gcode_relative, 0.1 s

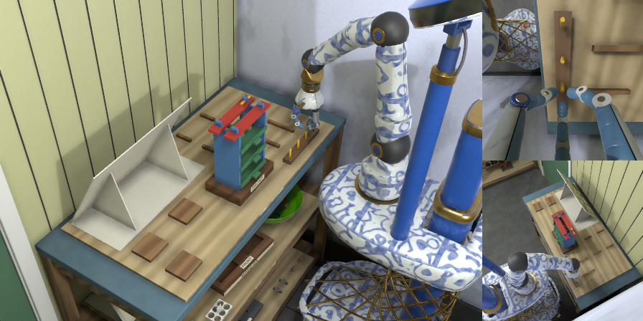R 373 -98 88, 0 0 -100, 87 -49 0, 17, tips 0 -17 146, 15 8 147, -14 8 147. Base. Camera -275 1302 1290, 41 -63 -67, -84 -55 0

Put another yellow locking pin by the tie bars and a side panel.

G91 G1 X0.3 Y-0.4 Z-5.3 A0.0 B0.0 C0.0 S17.3
